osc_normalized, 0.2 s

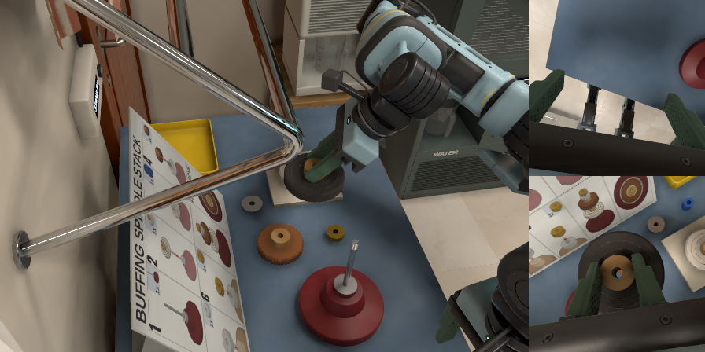R 443 -336 241, 50 -27 -82, -48 -88 0, 33. L 428 58 276, 0 0 -100, 0 -100 0, 110. Base. Camera 730 188 828, -25 -65 -72, -94 34 2

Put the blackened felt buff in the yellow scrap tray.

[0.086, -0.268, -0.047, -0.010, 0.006, -0.021, 1.00, 0.000, 0.000, 0.000, 0.000, 0.000, 0.000, -1.00, 0.000, 0.000, 0.000]
